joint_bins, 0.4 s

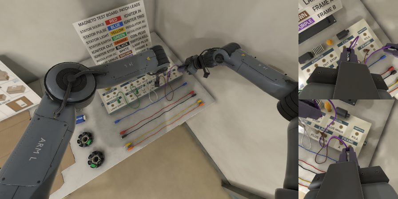R joints 83 41 -99 69 -41 14 60, 684 -222 124, 36 47 -80, 87 -48 11, 11. L joints 94 -8 -117 58 -52 -14 143, 679 -74 150, 58 -6 -81, -24 -97 -10, 11. Torso joints 427. Base. Head -3 66. Camera 219 -3 736, 40 -2 -92, -5 -100 0

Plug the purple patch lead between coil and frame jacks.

97 128 147 113 166 140 145 0 90 118 134 88 174 87 113 0 126 128 128 128 128 128
